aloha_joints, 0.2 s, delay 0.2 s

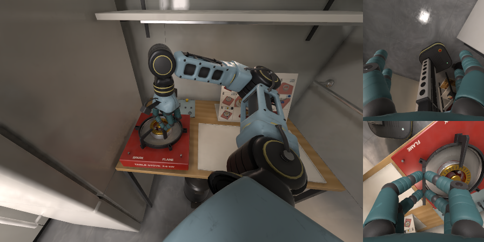R joints 104 73 -82 125 106 -104 49, 366 -267 1077, 0 0 -100, 99 10 0, 0, tips 19 -7 131, 19 9 131, -19 9 130, -19 -7 131. L joints 77 141 -46 133 -61 110 -34, 156 459 1133, -5 7 -100, 83 -55 -8, 112, tips 19 66 131, 19 -66 131, -19 -66 131, -19 66 131. Torso joints 695. Base. Head -47 43. Camera 107 -61 1400, 49 -53 -69, -74 -68 0
[1.338, 2.469, -0.810, 2.320, -1.071, 1.912, -0.599, 1.00, 0.019, 0.066, 0.131, 0.019, -0.066, 0.131, -0.019, -0.066, 0.131, -0.019, 0.066, 0.131, 1.807, 1.274, -1.428, 2.186, 1.848, -1.824, 0.850, 0.00, 0.019, -0.007, 0.131, 0.019, 0.009, 0.131, -0.019, 0.009, 0.130, -0.019, -0.007, 0.131, 0.695, 0.000, 0.000, 0.000, -0.827, 0.759]

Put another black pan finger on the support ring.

[1.338, 2.470, -0.810, 2.320, -1.070, 1.912, -0.599, 1.00, 0.019, 0.066, 0.131, 0.019, -0.066, 0.131, -0.019, -0.066, 0.131, -0.019, 0.066, 0.131, 1.752, 1.387, -1.417, 2.209, 1.747, -1.761, 0.288, 0.00, 0.019, 0.006, 0.124, 0.019, -0.016, 0.116, -0.019, -0.013, 0.118, -0.019, 0.014, 0.119, 0.695, 0.000, 0.000, 0.000, -0.828, 0.759]
